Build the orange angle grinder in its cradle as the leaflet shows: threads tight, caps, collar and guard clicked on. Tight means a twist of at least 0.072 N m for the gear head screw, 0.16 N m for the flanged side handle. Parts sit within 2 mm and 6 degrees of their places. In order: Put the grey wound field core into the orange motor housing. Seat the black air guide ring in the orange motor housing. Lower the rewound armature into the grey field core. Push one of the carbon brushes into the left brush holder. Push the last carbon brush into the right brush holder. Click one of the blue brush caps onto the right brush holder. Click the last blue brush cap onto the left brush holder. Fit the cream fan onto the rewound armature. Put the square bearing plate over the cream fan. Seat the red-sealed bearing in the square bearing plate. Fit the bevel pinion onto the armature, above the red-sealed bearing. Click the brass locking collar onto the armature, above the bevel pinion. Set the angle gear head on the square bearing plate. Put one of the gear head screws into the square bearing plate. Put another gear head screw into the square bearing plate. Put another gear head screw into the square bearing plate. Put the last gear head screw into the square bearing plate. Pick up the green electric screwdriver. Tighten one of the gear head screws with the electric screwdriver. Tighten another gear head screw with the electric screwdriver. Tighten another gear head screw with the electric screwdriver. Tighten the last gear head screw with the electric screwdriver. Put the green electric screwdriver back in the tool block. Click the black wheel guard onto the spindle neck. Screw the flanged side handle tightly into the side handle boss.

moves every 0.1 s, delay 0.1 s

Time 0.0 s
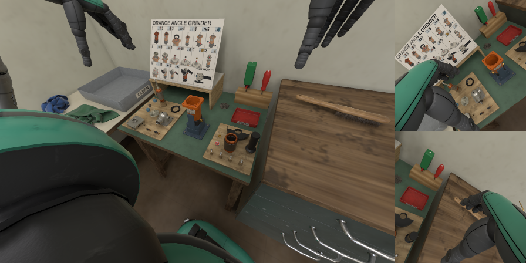C548 R546524322500600501557499582096t515488623i521606624m504606625r487607622l472604602e588513247 L440522340500600501443501418096t515512623i521394624m504394625r487393622l472396602e389546297 E535542

hold
B500502501
B501507503
B501515506
B501523510
B502530513
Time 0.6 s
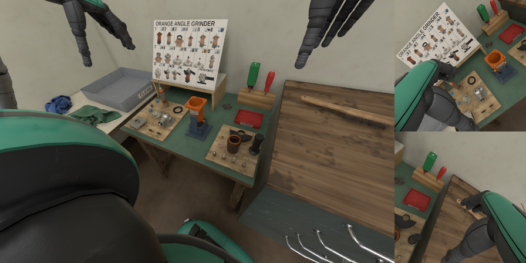C548 R546524322500600501557499582096t515488623i521606624m504606625r487607622l472604602e588513246 L440522340500600501443501418096t515512623i521394624m504394625r487393622l472396602e390546298 E535542

B502536516
B502542518
L499500500 B503547520
B503551522
B503555524
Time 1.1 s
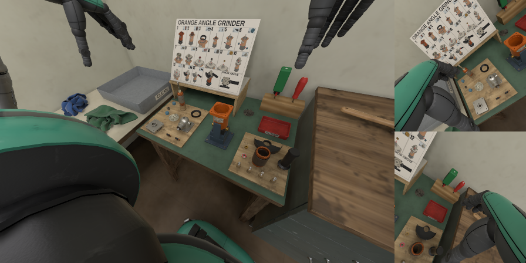C548 R546524322500600501557499582096t515488623i521606624m504606625r487607622l472604602e590513244 L440522340500600501443501418096t515512623i521394624m504394625r487393622l472396602e392547297 E535542

B503557525
B503558526
B502559525
B503558525
B503555524
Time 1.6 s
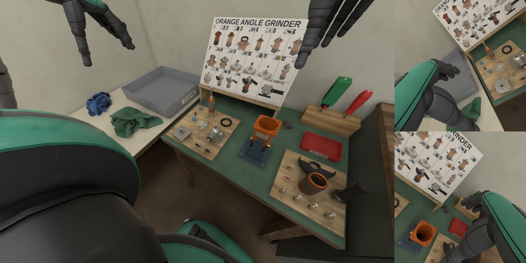C548 R546524322500600501557499582096t515488623i521606624m504606625r487607622l472604602e590513244 L440522340500600501443501418096t515512623i521394624m504394625r487393622l472396602e393546296 E535542

B503552523
B502549521
R501499498 B502544519
B502538516
B502531514
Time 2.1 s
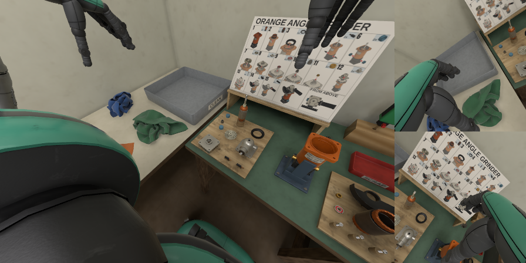C549 R546524322501600501557499582096t515488623i521606624m504606625r487607622l472604602e590513244 L440523340501600501443501418096t515512623i521394624m504394625r487393622l472396602e392546296 E535542

B502525511
B502518508
B501510504
hold
hold
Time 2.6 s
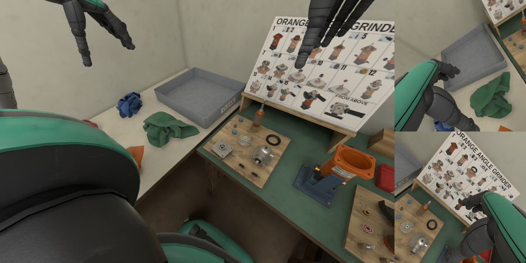C549 R546524322501600501557499582096t515488623i521606624m504606625r487607622l472604602e588513246 L440523340501600501443501418096t515512623i521394624m504394625r487393622l472396602e390546297 E535542

hold
hold
hold
hold
hold
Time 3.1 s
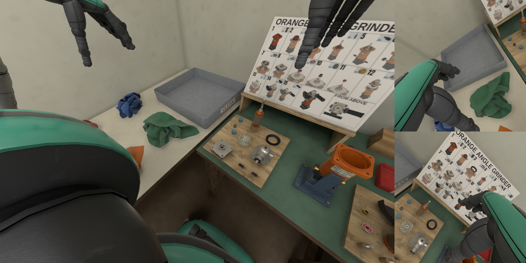C549 R546524322500600501557499582096t515488623i521606624m504606625r487607622l472604602e588513247 L440523340500600501443501418096t515512623i521394624m504394625r487393622l472396602e390546297 E535542

hold
E493498
E471491
E438482
E408473
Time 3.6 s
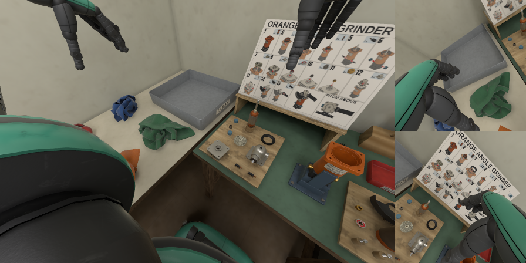C548 R540525324500600501552499586096t515488623i521606624m504606625r487607622l472604602e586514252 L433523336500600501448501415096t515512623i521394624m504394625r487393622l472396602e385547290 E532541

E392468
E395469
E418476
hold
hold
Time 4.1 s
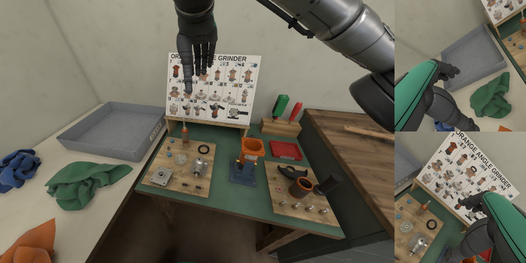C541 R488528332500600501504499600096t515488623i521606624m504606625r487607622l472604602e563517291 L388526291500600501496501400096t515512623i521394624m504394625r487393622l472396602e369550227 E503532

hold
hold
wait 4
L501500501
L502501502500500499500
L503503504
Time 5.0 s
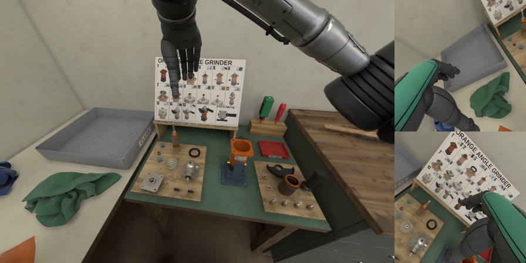C540 R483528332500600501500499600096t515488623i521606624m504606625r487607622l472604602e560517294 L386526286500600501500501400096t515512623i521394624m504394625r487393622l472396602e369550222 E500531

L504504506500500498500e501504505
L505505509500500497500e501506507
L507506511500501496500e501506507
L509508513500501496500e502507509
L512508515501501496500e502507510
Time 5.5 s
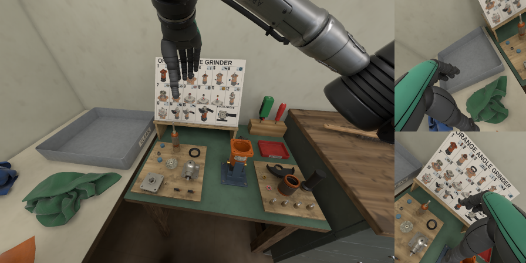C540 R483528332500600501500499600096t515488623i521606624m504606625r487607622l472604602e560517294 L388529290505600501500501400096t515512623i521394624m504394625r487393622l472396602e369552224 E500531

L514508517501501496500e502507511
L517509518500502495500e503508513
L520509520501503495500e504507515
L523509521501503495500e504507516
L527509521501503495500e505507519
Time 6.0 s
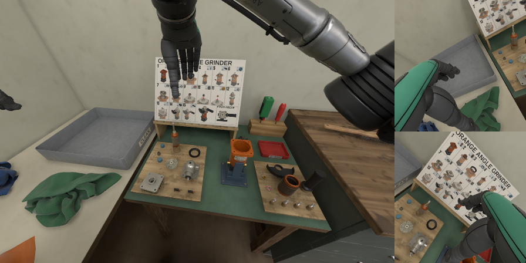C540 R483528332500600501500499600096t515488623i521606624m504606625r487607622l472604602e560517294 L397534299513599501497501400096t515512623i521394624m504394625r487393622l472396602e370555231 E500531

L530507521501504495500e505506520
L534507522501505495500e506504522
L537506521501505496500e507503523
L540505520501505497500e507501524
L542504518501506498500e508499525
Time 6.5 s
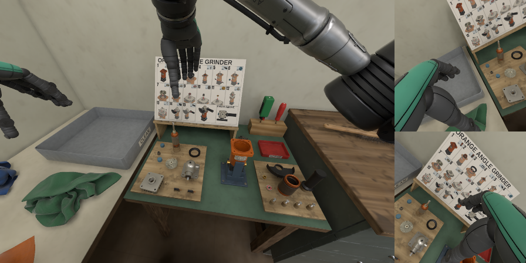C540 R483528331500600501500499600096t515488623i521606624m504606625r487607622l472604602e560517294 L414538311521598500489502401096t515512623i521394624m504394625r487393622l472396602e373557241 E500531

L544504516501506498500
L545503514501506499500
L546504511501506500500e508492523
L545504509501506500500e507488521
L543504506501506501500e507487520
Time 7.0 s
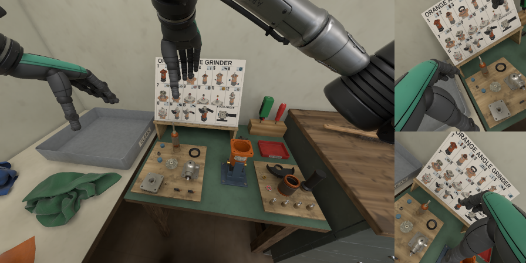C540 R483528332500600501500499600096t515488623i521606624m504606625r487607622l472604602e560517294 L439541320522598498477503403096t515512623i521394624m504394625r487393622l472396602e378553257 E500531

L542505504502506502500e508486519
L539506502502505503500e508484517
L536508501501505504500e507483515
L532508500501504504500e507482514
L528509499502503504500e507482512
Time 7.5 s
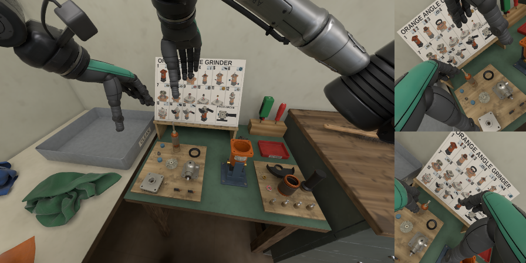C540 R483528332500600501500499600096t515488623i521606624m504606625r487607622l472604602e560517294 L458544322517599497468503405096t515512623i521394624m504394625r487393622l472396602e382546266 E500531

L524510498502503505500e506483510
L521509498501503505500e504482508
L517509498501502504500e504483506
L514510498501501504500e503487505
L511509499501501504500e503487504
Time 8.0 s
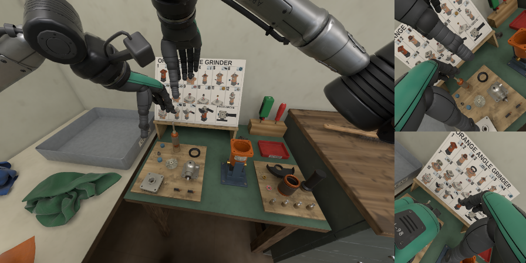C540 R483528332500600501500499600096t515488623i521606624m504606625r487607622l472604602e560517294 L471550321507600498463501407096t515512623i521394624m504394625r487393622l472396602e386535272 E500531

L508507499501501504500e504488504
L505506499501501503500e503490502
L504505499501500502500e502492501
L503503500501500502500e501493501
L502502500e501496501
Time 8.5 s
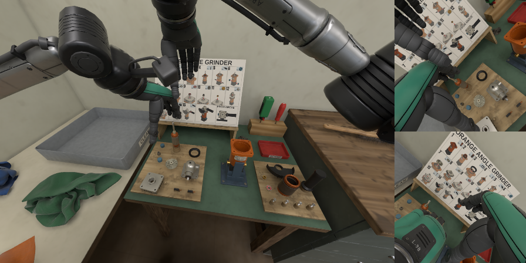C540 R483528332500600501500499600096t515488623i521606624m504606625r487607622l472604602e560517294 L475554321501600500462500408096t515512623i521394624m504394625r487393622l472396602e387531273 E500531

hold
hold
L500500499
hold
hold
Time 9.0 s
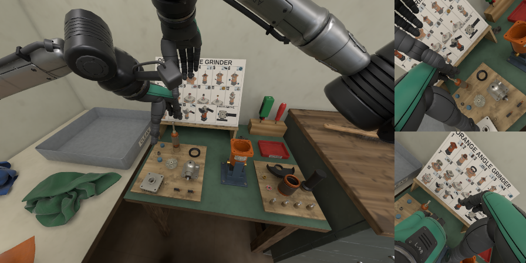C540 R483528331500600501500499600096t515488623i521606624m504606625r487607622l472604602e560517294 L475554321500600500461500408096t515512623i521394624m504394625r487393622l472396602e387529273 E500531

hold
R501500500499500501500
R502501501498499503500
R503501503497499505500e509501499
R504502503496498507500e513501498
R505501503495498510500e518502497
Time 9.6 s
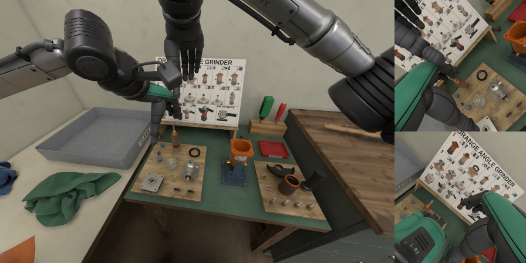C540 R484528332495600497498502600096t515488623i521606624m504606625r487607622l472604602e562518294 L475554321500600500461500408096t515512623i521394624m504394625r487393622l472396602e387529273 E500531

R505501503494498513500e522504496
R507500503493498515500e524505495
R508497504493498517500e527506493
R509495503492499520500e529505491
R511491502490500524500e533506488
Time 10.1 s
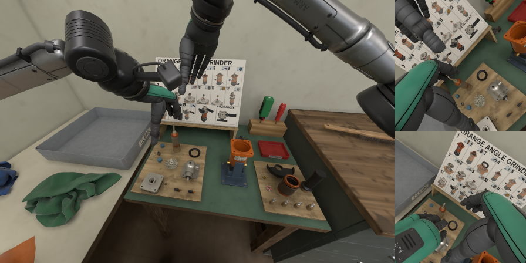C540 R486528334469594485492513599096t515488623i521606624m504606625r487607622l472604602e574520291 L475555321500600500461500408096t515512623i521394624m504394625r487393622l472396602e387529273 E500531

R511487499488501527500e534509486
R508484495484503530500e532510485 L500499500
R504483489479506531500e527510486
R499483484472508530500e523512487
R495481481466508530500e518511489
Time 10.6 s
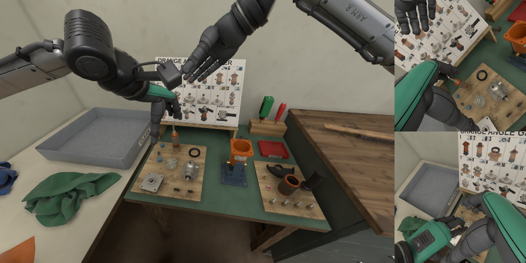C540 R488519330426557465485537592096t515488623i521606624m504606625r487607622l472604602e590524284 L475554321500600500461500408096t515512623i521394624m504394625r487393622l472396602e387529273 E500531

R495479481460508529500e514510491
R497476484455508528500e513510491
R501474489451508527500e512510491
R506473494448507526500e513512490
R510473500445506526500e512511490
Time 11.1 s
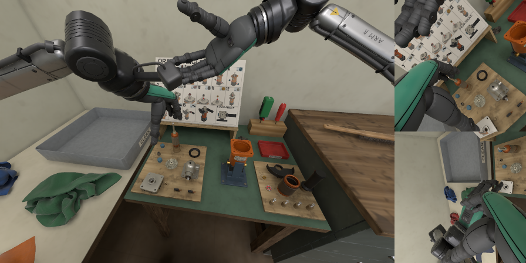C540 R486504322409480464464582545096t515488623i521606624m504606625r487607622l472604602e599530279 L475555321500600500461500408096t515512623i521394624m504394625r487393622l472396602e387529273 E500531

R515474508442505525500e512510489
R519478514440504524500e512510488
R523484520438503524500e512510488
R526490525437501524500e512510487
R529498528437499524500e511510487
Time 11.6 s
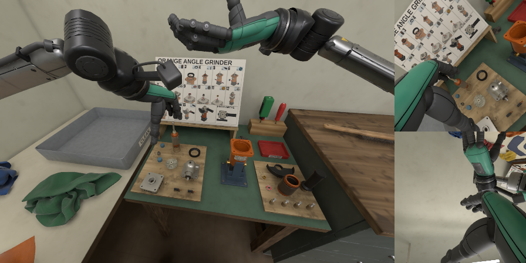C540 R499490333433435535427551455096t515488623i521606624m504606625r487607622l472604602e607535271 L475554321500600500461500408096t515512623i521394624m504394625r487393622l472396602e387529273 E500531

R532503530437499525500e512508484
R538510532437503526500e515507479
R547513530441509525500
R551517523450515520500
R551518513460520514500
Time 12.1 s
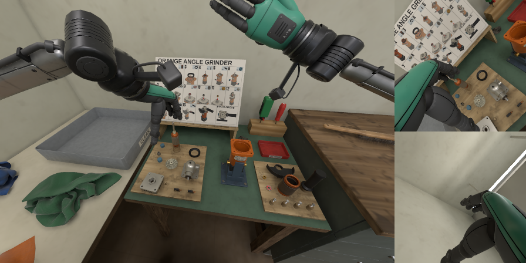C540 R522497351463484591419457460096t515488623i521606624m504606625r487607622l472604602e615538258 L475554321500600500461500408096t515512623i521394624m504394625r487393622l472396602e387529273 E500531

R549521504467521510500
R547524497470521507500
R545527491471521506500
R542531487471520506500
R541535484470520507500
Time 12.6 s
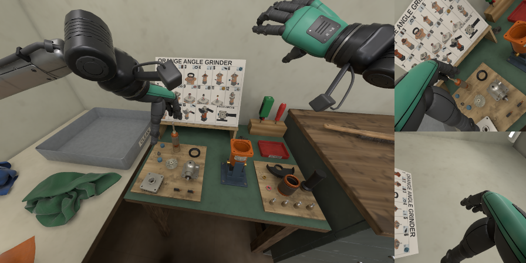C540 R549514350498537593424439523096t515488623i521606624m504606625r487607622l472604602e622535240 L475554321500600500461500408096t515512623i521394624m504394625r487393622l472396602e387529273 E500531

R541538481469520509500
R540541478469520510500
R537542476468520511500
R533540473469519512500
R528536471471517512500
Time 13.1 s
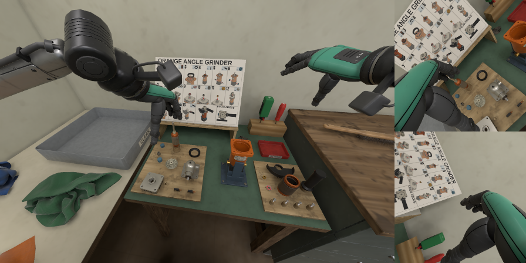C540 R568535338513579559450454573096t515488623i521606624m504606625r487607622l472604602e624532228 L475554321500600500461500408096t515512623i521394624m504394625r487393622l472396602e387529273 E500531

R523531471473515511500
R518525471476514510500
R514520473479512509500e499493489
R510516476482510507500
R507512479486508505500
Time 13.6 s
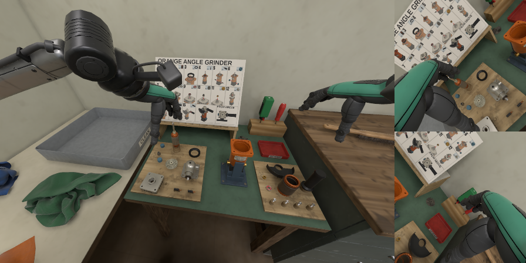C540 R579551321505599516479485597096t515488623i521606624m504606625r487607622l472604602e624529220 L475555321500600500461500408096t515512623i521394624m504394625r487393622l472396602e387529273 E500531

R505508483489506504500
R504505488492504503500
R502503493495502502500
hold
R500500499499500500500
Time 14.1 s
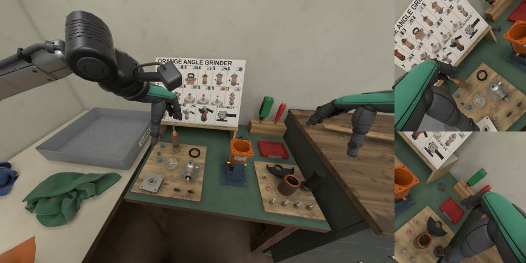C540 R580555314500600501487499599096t515488623i521606624m504606625r487607622l472604602e624527217 L475555321500600500461500408096t515512623i521394624m504394625r487393622l472396602e387529273 E500531

hold
hold
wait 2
Ri501500500r500487501l500497502
Ri502500500m501500500r500460494l502476507
Ri502500500m502500500r502440468l506444494
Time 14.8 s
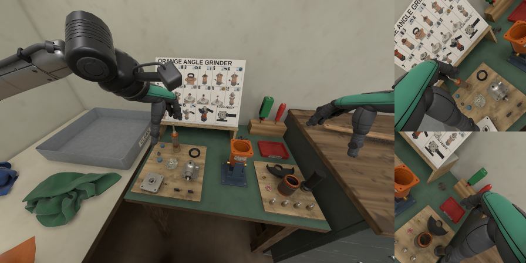C540 R581555314500600500487500599096t515488623i522606624m504606625r487597622l472602604e624528217 L475555321500600500461500408096t515512623i521394624m504394625r487393622l472396602e387529273 E500531

Rm502500500r503451451l507440465
Rr503478455l504464454
Rl501493468
Rl500501487
Rt500501500i500497501m500499500r500500497l501501495
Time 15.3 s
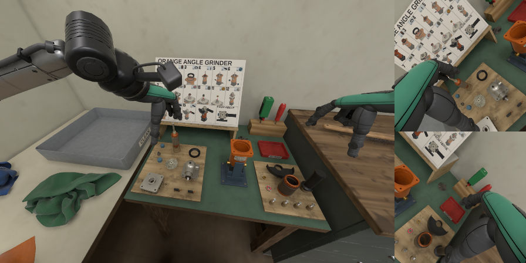C540 R581555314500600500487500599096t515488623i523606624m506606625r490540568l478539563e624528217 L475555321500600500461500408096t515512623i521394624m504394625r487393622l472396602e387529273 E500531

R500508499500498500500t500506501i500490501m500493500
R500519499500496500500t500511501i500486501m500488500
R500531499500493500500t500515501i501488500m500488500
R500540499500491500500t500512500i501491500m500488500
R501548499500491500500t500505500i500496500m500495500
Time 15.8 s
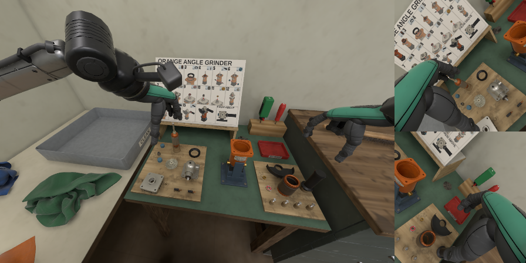C540 R580565313500600500479500598075t515502625i524590626m506594625r490540566l479539560e623527215 L475555321500600500461500408096t515512623i521394624m504394625r487393622l472396602e387529273 E500531

R501552499500490500500t500504500i500497500m500495500
R500549499501490500500t500505500m500499500
R500543499501492500500t500501500i500500499
R500533499500495500500t500499500i500501500m500499500
R500523500t500499500i500501500m500498500
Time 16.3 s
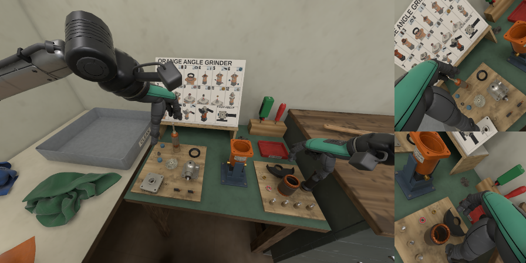C540 R581590313500600500463500593065t515508624i524586625m506588625r490540566l479539560e623526214 L475555321500600500461500408096t515512623i521394624m504394625r487393622l472396602e387529273 E500531

R500513500500499500500i500499500
Ri500499500
hold
hold
hold
R500506500501500500500
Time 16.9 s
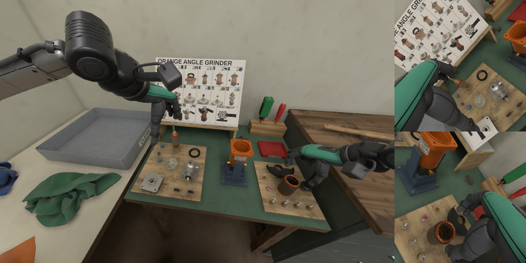C540 R581595313500600500462501593064t515507624i524586625m506586625r490540566l479539560e623527216 L475555321500600500461500408096t515512623i521394624m504394625r487393622l472396602e387529273 E500531

R500513499
R500516499501500501500
R500516500
R500516500
R500515500
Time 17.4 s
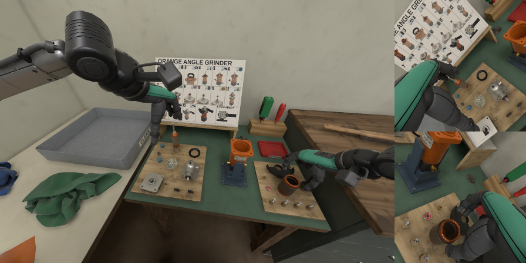C540 R581601313499600501462499593064t515507624i524586625m506586625r490540566l479539560e624527217 L475555321500600500461500408096t515512623i521394624m504394625r487393622l472396602e387529273 E500531

R500515500
R500513499
R500507500
hold
hold
